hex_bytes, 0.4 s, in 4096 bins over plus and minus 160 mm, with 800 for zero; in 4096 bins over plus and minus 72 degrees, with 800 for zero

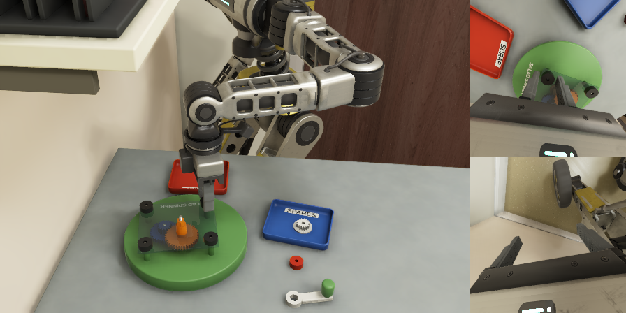R -88 1073 1535, 0 100 0, 45 0 -89, 110. L -53 616 731, 0 100 0, 25 0 -97, 33. Base. Camera 1532, 0 58 82, 100 0 0

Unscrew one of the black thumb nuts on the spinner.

80080080080080080000080A8007FD800804D91B2E800800800
